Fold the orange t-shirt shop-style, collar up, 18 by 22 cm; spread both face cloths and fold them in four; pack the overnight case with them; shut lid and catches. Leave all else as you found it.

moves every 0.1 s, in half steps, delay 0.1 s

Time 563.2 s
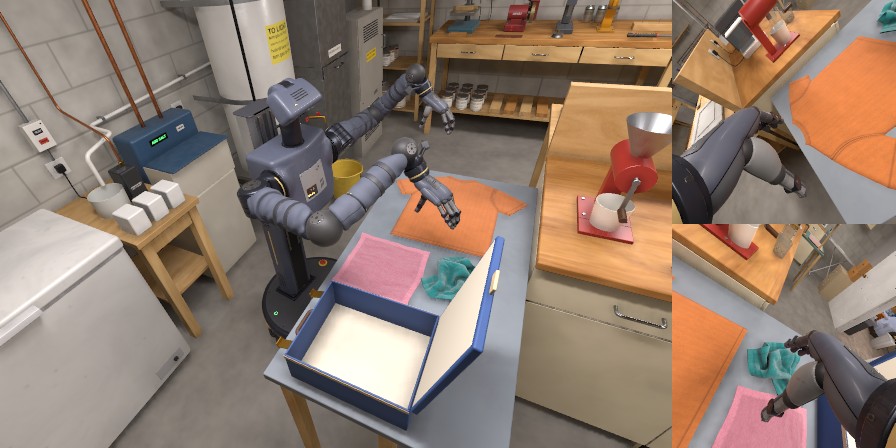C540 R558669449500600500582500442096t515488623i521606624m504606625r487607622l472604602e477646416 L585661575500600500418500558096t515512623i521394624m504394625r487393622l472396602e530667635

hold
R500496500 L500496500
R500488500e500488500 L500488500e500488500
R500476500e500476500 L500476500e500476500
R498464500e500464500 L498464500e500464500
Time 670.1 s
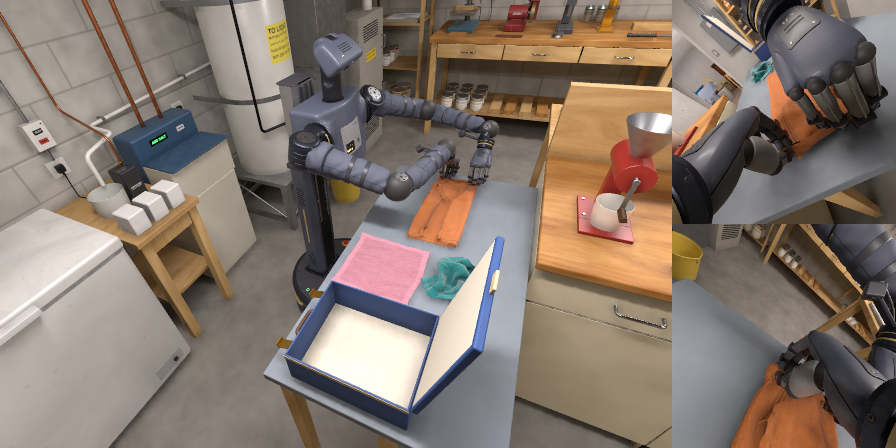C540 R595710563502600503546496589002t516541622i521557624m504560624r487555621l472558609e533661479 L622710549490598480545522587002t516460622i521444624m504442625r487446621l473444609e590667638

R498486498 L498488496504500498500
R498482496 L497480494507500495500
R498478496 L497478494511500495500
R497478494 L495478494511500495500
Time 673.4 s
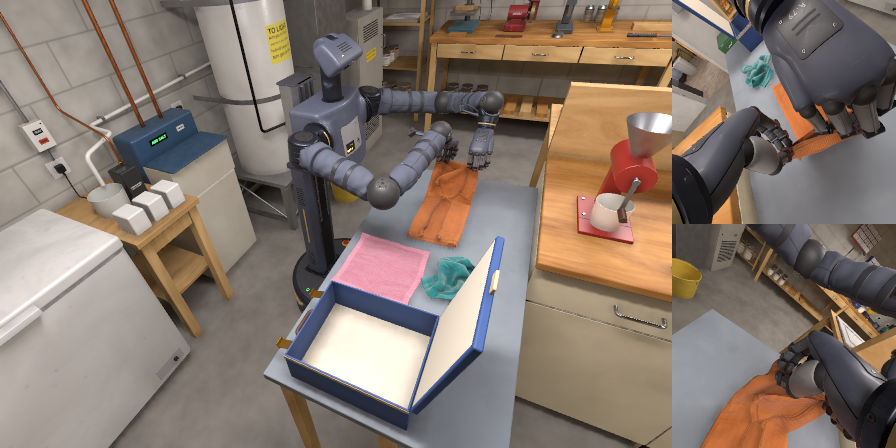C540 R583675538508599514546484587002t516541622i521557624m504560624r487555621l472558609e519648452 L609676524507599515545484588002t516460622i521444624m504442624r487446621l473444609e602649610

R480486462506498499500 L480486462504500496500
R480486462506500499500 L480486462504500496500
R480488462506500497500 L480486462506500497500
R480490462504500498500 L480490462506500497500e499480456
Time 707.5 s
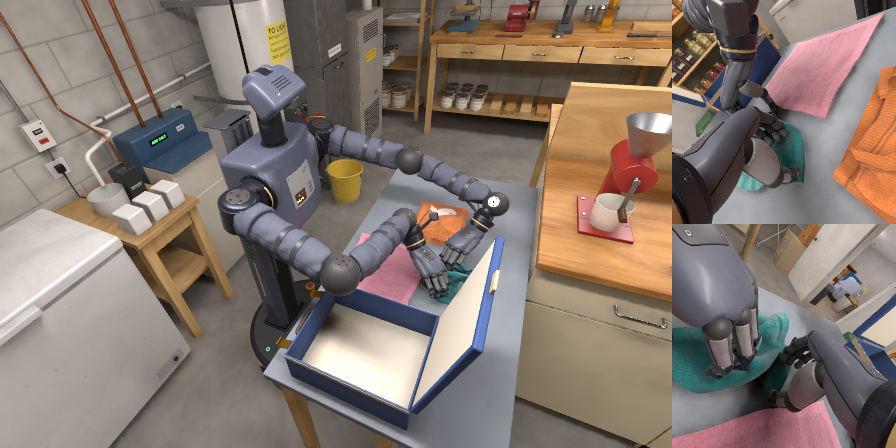C540 R553711417506599490553488416050t515511624i520576625m504576625r487577622l472579610e486652381 L573711440491599494587511549050t515489624i521424625m504424625r488423622l472422609e549656508

R502508498511500507500t500507500i501497500m500498500r500494500l500493500 L500508500507500491500t501492500i500503500m500502500r500507500l500506500
R502508498511500507500t500513499i500494499m500497499r500494500 L500508498507500491500t501487499i500506499m500503499
R502508498509500505500t500514499i500494499m500497499e498496496 L498508500505500491500t501485499i500506499
R502508498t500511499i500494499m500496499r500497500l500498500 Lt501488499i500505499m500503499r500503500l500503500
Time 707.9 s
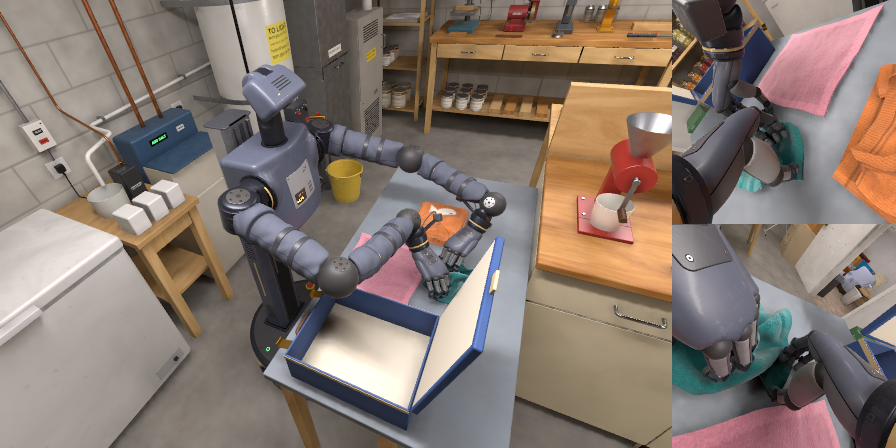C540 R554711417502600498554497416039t515519623i521573625m504574625r487571622l472573610e485653380 L573711440497600499587503549039t515481624i521428625m504426625r488429622l472427609e550655510

R502506500502500502500t500507500i500494500m500496500r500497500l500497500 L500506500t500492499i500504499m500503500r500503500l500503500
R502506500t500505500i500495500r500496500 Lt500496500i500504500m500504500r500504500l500504500
Ri500495500m500497500r500496500l500496500 L500504498r500504500
R500506500m500497500r500496500l500496500 L500504498t500500501r500504500l500503500
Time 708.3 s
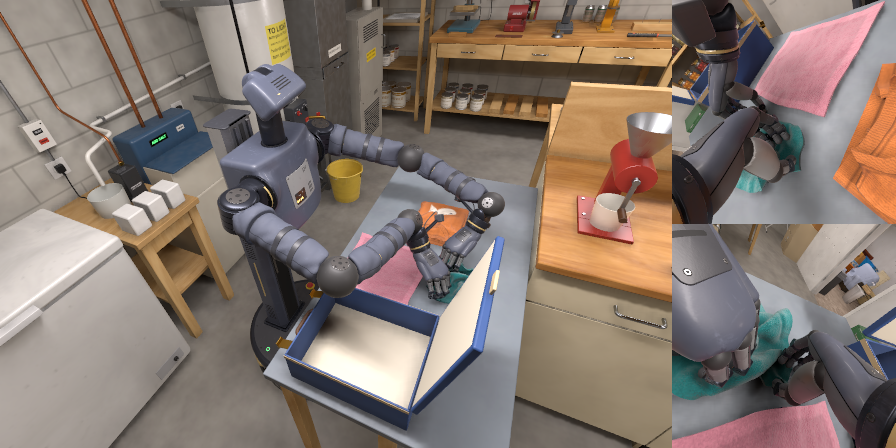C540 R554711416502600499553498415026t515528623i521569625m504570624r487567622l472570610e485652380 L572712440499600499587502549026t516472623i521432624m504430624r488433622l472431610e550655511

R500506500t500499500r500497500 Lm500502500l500503500
Rt500498500i500499500r500499500l500500499 L498504500t500501500i499500500m500500501r500501500l501500500
R502508498t500497501i500501501m500501501r500503500l500503500 Lt499502501i500498501m500498501r500497500l501497500
Rt500496501i500502501r500505500l500505500 L498506498t499503501i500497501m500499501r500494500l500495500
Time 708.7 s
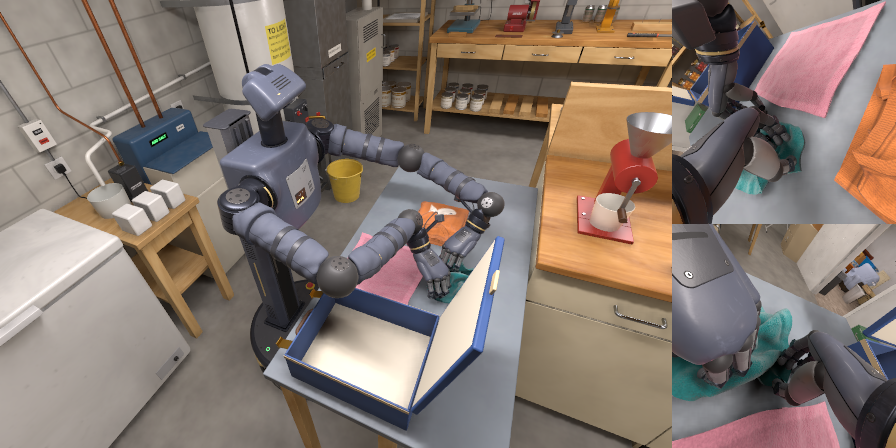C540 R554711416502600499553498415024t515528623i521567624m504568624r487564622l472567609e485652379 L572712440499600499587502549025t515473623i521434625m504432625r488435622l472433610e550655511

Rr500503500l500502500 Lt500502501i500498501r500498500l500499500
R502506498t500503500i501500500m500500501r500496500l500496500 Lt500496500i500502500m500501500r500504500l500505500
R502508496498500502500t500508499i500497500m500498500 L500506498t501491498i500505499m500503499r500506500
Rt501511497i500496499 Lt501488497i500506498m500503499r500505500
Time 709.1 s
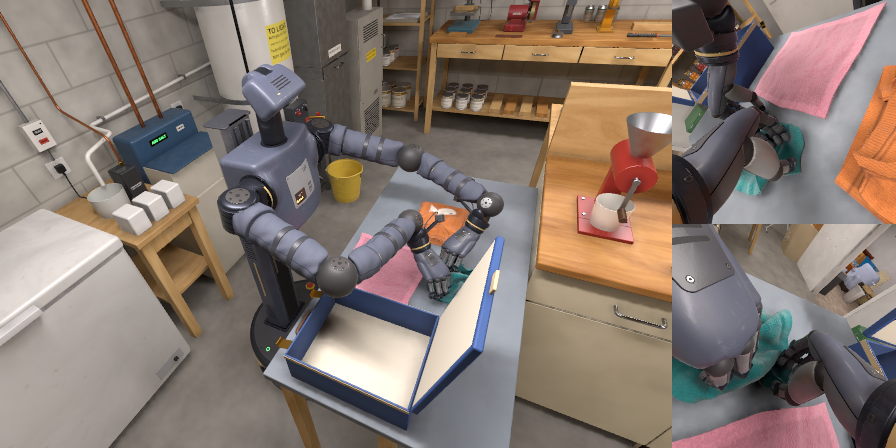C540 R554711416502600499553498416024t515527624i521566625m504567625r487566622l472568609e485652379 L571711440499600499587502549026t515473624i521433625m504432625r488434622l472433610e550655511

R502506498500500500500t501510498i500496500m500498500r500498500l501497500 L500506498i500506499m500503500r500503500l500502500
Rm500498500r500498500 L500504498500500502500r500502500
R500506498i500497500 L498504498m500502500r500502500l500501500
Rt500503500i500497500m500498500r500497500l500498500 Lt500497500i500503499r500502500l500502500
